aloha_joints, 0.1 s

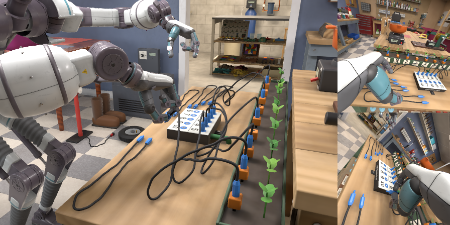R joints 99 53 -62 107 78 -47 -25, 801 -138 86, 37 9 -92, 36 91 23, 0, tips 24 44 133, 27 71 135, 9 56 79. L joints 93 82 -52 126 69 -48 80, 692 286 192, 18 -62 -76, -96 -28 0, 50, tips 21 -9 153, 21 -106 154, 8 -54 93. Torso joints 284. Base. Camera 1084 -857 409, -35 86 -37, 93 37 0
[1.622, 1.427, -0.911, 2.207, 1.206, -0.830, 1.404, 0.42, 0.021, -0.009, 0.153, 0.021, -0.106, 0.154, 0.008, -0.054, 0.093, 1.721, 0.931, -1.078, 1.872, 1.368, -0.815, -0.430, 0.00, 0.024, 0.044, 0.133, 0.027, 0.071, 0.135, 0.009, 0.056, 0.079, 0.284, 0.000, 0.000, 0.000]

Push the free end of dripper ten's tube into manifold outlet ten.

[1.621, 1.427, -0.912, 2.207, 1.204, -0.829, 1.405, 0.42, 0.022, -0.010, 0.153, 0.021, -0.106, 0.154, 0.008, -0.054, 0.093, 1.720, 0.938, -1.102, 1.926, 1.242, -0.760, -0.448, 0.00, 0.025, 0.050, 0.131, 0.028, 0.065, 0.132, 0.009, 0.056, 0.078, 0.284, 0.000, 0.000, 0.000]
